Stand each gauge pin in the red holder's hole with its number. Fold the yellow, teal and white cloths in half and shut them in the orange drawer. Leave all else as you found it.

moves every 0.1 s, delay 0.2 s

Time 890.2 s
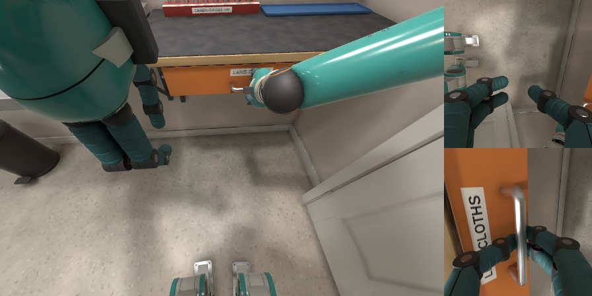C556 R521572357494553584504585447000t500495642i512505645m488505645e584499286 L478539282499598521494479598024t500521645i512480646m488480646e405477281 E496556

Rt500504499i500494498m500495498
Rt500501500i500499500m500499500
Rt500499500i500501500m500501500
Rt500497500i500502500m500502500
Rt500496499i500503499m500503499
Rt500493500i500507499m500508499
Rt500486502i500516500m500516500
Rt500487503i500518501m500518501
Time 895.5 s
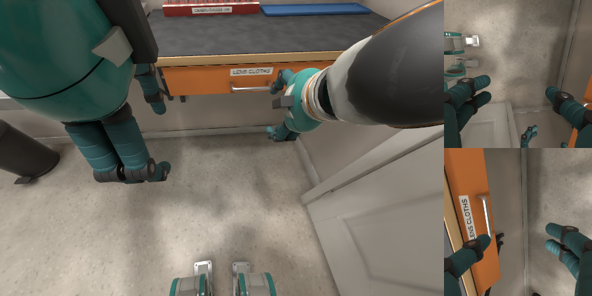C556 R528559316494574567505567426070t500456645i512543647m488543646e601489283 L478539282499598521494479598069t500544645i512458646m488458646e405477281 E496556

done
